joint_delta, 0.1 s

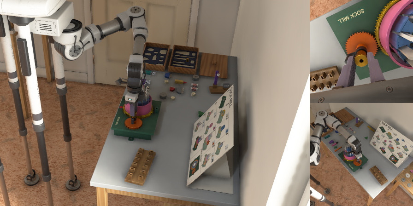R joints -48 102 98 134 87 76 -76, 568 -106 125, 0 0 -100, 16 99 0, 24. Torso joints 665. Base. Camera 841 -1561 1272, -10 80 -59, 99 16 5

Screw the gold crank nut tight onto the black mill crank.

R500496498499501504745476 B500500500
